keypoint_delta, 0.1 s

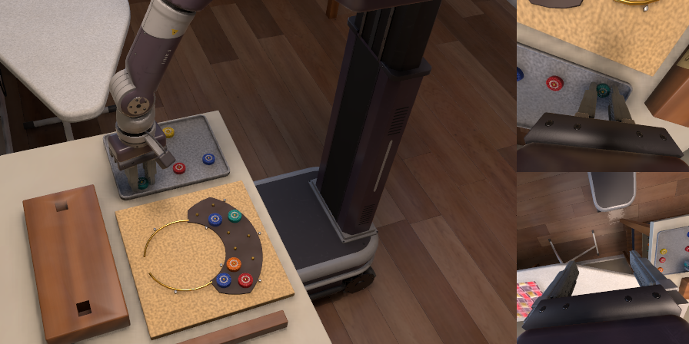R -108 690 1176, 0 100 0, 36 0 -93, 94. L -166 904 762, -1 100 0, -85 -1 -53, 24. Base. Camera 924, 5 75 66, 100 -7 0

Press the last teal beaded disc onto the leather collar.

R500500500 L500491500520500513479500488 B500500500
